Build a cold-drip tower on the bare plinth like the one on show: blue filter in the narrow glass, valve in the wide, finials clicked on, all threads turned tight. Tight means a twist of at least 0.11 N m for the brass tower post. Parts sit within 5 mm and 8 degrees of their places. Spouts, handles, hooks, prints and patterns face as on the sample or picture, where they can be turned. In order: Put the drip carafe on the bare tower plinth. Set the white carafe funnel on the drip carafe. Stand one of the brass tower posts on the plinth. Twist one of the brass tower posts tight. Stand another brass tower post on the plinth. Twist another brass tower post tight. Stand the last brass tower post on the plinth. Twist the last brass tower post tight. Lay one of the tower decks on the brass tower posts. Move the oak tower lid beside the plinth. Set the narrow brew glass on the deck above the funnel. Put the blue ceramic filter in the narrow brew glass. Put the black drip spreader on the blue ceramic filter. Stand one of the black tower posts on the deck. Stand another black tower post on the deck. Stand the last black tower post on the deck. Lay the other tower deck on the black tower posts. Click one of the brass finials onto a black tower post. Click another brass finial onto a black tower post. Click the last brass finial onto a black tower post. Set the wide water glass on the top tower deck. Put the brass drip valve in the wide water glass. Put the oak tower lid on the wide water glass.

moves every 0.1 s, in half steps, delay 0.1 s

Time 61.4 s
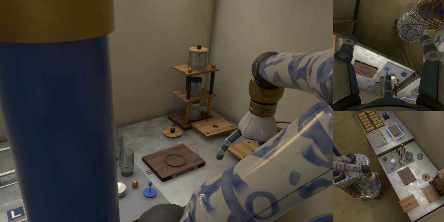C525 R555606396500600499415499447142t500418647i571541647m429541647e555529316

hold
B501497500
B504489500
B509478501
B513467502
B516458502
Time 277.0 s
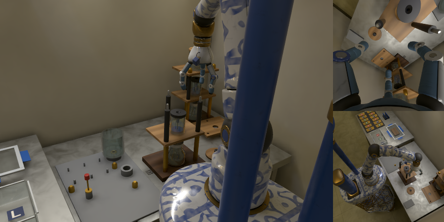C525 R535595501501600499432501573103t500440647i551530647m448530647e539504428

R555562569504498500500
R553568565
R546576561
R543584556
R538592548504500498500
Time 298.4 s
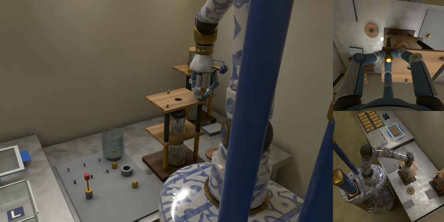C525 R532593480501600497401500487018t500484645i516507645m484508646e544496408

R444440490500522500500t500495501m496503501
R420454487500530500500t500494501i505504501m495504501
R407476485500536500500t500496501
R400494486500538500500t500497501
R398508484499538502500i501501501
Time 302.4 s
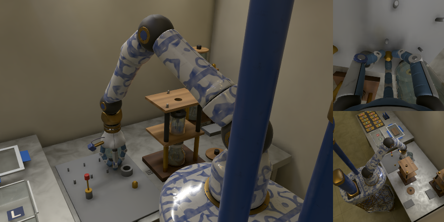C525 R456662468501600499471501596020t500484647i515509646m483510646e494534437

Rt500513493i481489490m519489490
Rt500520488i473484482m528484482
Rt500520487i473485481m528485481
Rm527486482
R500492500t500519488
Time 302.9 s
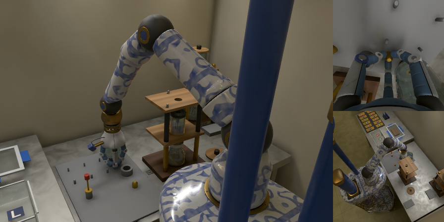C525 R456662468500600500471501596013t500487645i513507645m485508645e494534437

R500474500t500518489
R502448501
R504422500
R506404502500500500500
R509396504
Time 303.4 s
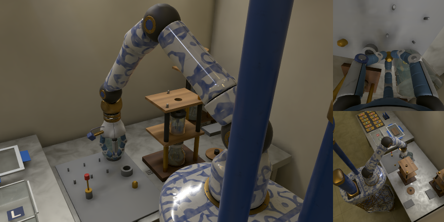C525 R456646468500600500471500596013t500487645i513507645m485508645e499524433

R515394507500498500500
R518396509
R524396511
R529396514498498499500
R537400517
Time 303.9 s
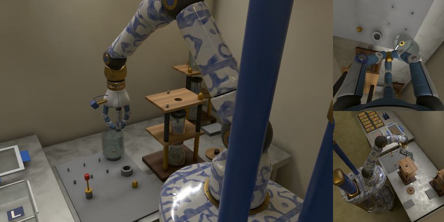C525 R462618471499600499470500595013t500487645i513507645m485508645e512510424

R541406522
R549410524
R558414528501498498500
R565422532
R573432535498498499500
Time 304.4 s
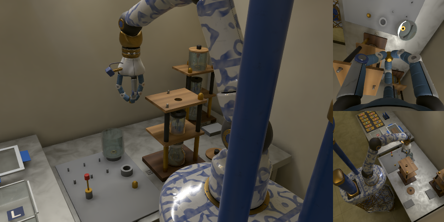C525 R476594478499600500468500595013t500487645i513507645m485508645e524502418

R581446540
R587460542
R589478543501498498500
R584498542
R564516534
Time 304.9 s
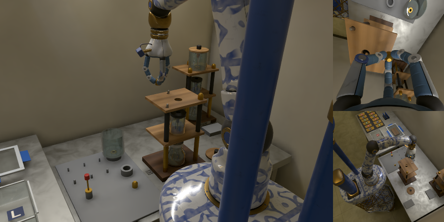C525 R499585489499600499467500594013t500487645i513507645m485508645e532500418

R537528519
R516526508
Rt500517490i473486480m527485481
R500502500500500500500
hold
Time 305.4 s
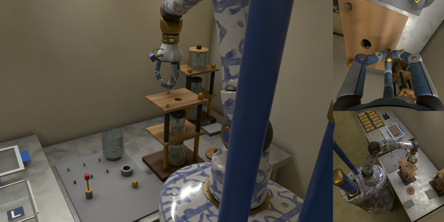C525 R504590491499600499467501594013t500487645i513507645m485507645e533501420

hold
R500502500503500499500t500521487i469483475m532483475
R501506498504500500500t500522486i468483473m533483474
R500508496506500502500
R500510496506500502500m533482473
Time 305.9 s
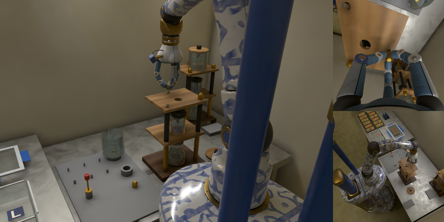C525 R504591491499600502467498594013t500487645i512507645m485507645e533500418

R501510498
R500510500
R500510500
R500510500
R500510500
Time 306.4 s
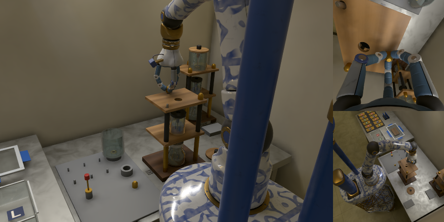C525 R504594491499600503467496594013t500487645i512507645m485507645e533500418

R500510500
R500510500
R500514500
R500518500
R500522500
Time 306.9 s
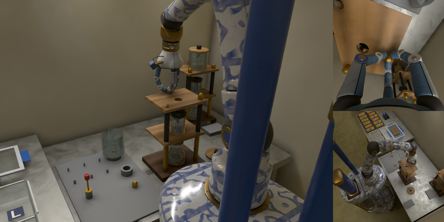C525 R504595491499600504467496594012t500487645i512507644m485507645e533501419

R500524500
R500526500t500524484i469483475m533483475
R500526500
R500526500
R498502503500500500500t500522486i469483476
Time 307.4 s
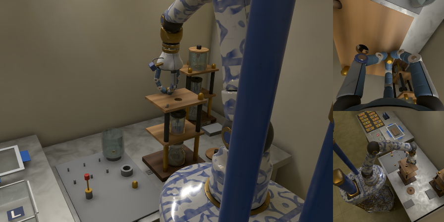C525 R504596491499600504467495594011t500489643i512505644m486509644e533501419

R499500502
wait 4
R500500500
hold
hold
hold
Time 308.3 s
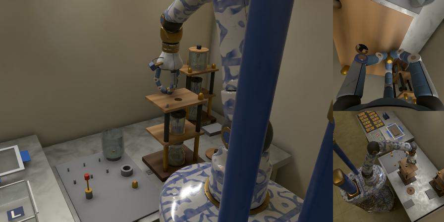C525 R504596491499600504467495594011t500489643i513505645m486509645e533501419

hold
R500502500t500513493i481490488m519488488
R500504500498500499500t500501499i498499499m502499499
Rt500499500i501500500m499500500
R500500500t500499500i501501500m499501500
R500482500t500498500i501501500m499501500
R499462494t500498500i502501500m499501500
R486450470500498500500t500494500i505504500m496502500
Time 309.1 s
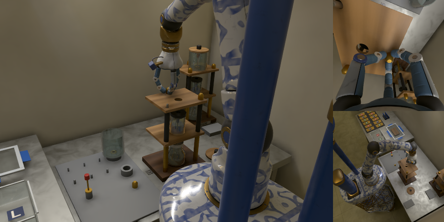C525 R504593491499600504467496594018t500485644i515506645m483510646e533500417

R470450443498496499500t500494502i505504501
R458470421498494499500t500492502i505505501m496502501
R452494412497492501500
R452516412497492501500t500496501
R454534416497492498500
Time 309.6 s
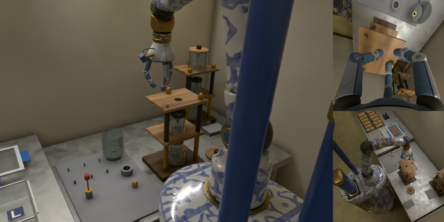C525 R494586473499600503462497592031t500477646i521511646m479512646e536496404

R455550421497494498500
R458564428497494501500
R466574438497492501500
R471584446497492501500
R474590455497492501500
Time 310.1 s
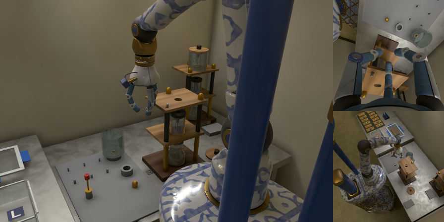C525 R483602453501600501456499590033t500476646i521512646m479512646e532497404

R479594463497494501500
R483596470497494501500
R486600477497492501500
R490602482497492501500
R493602486497494501500
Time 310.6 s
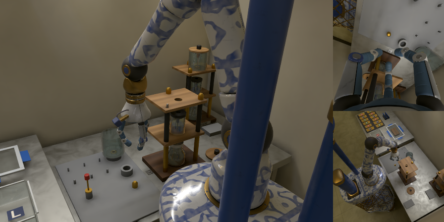C525 R479629444501600499450502587033t500476646i521512646m479512646e518504416

R494596491
R498588496
R499566497
R499544497
R500520500
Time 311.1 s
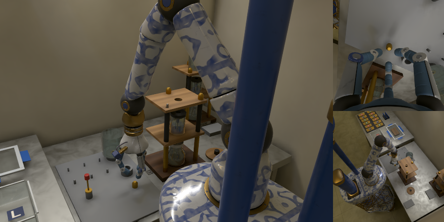C525 R478652442502600498449503586033t500476646i521512646m479512646e505515426

hold
hold
hold
R500512500
R500526500502500501500
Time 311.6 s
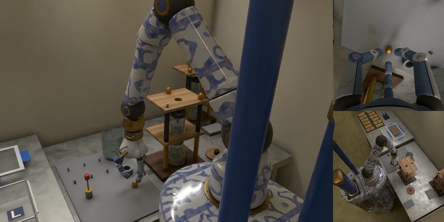C525 R478655442501600498448502586033t500476646i521512646m479512646e504516427

R499530502
R500530500t500502500i498499500m502499500
R500526500502500501500t500504500i497498500m504498500
R500518500t500504500i497498500
R501508498t500501499m502499499
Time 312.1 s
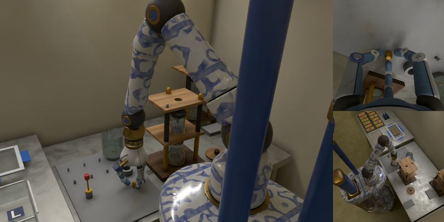C525 R478662442501600500448501586027t500479646i519511646m482511646e499521429

Rt500509497i489494495m511493495
R500500500t500501500i499500500m501499500
Rt500507498i491495496m509495496
Rt500511494i485492491m515491491
Rt500520489i476486483m524486483
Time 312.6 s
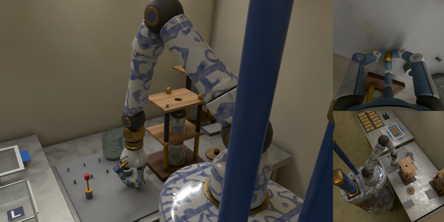C525 R478662442501600500448501586015t500484645i514507644m487507644e499522429

Ri477487484
Rt500517490i478488485m522488485
hold
R500496500
R500480500
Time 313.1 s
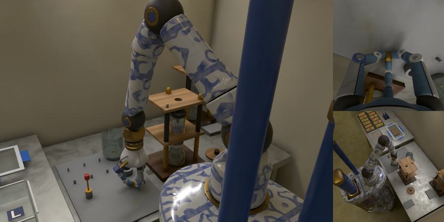C525 R478662442501600500448501586013t500485644i513507644m488507644e499522429

R502458501
R503430502
R503408502
R508396503
R510390506
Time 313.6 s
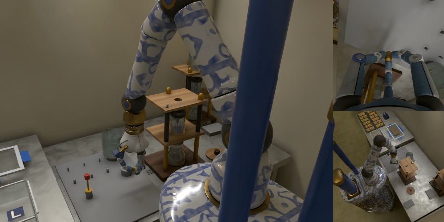C525 R478642443500600500448500586013t500485644i513507644m488507644e512508420

R512388510
R516390513
R521390516
R526392519
R533396523
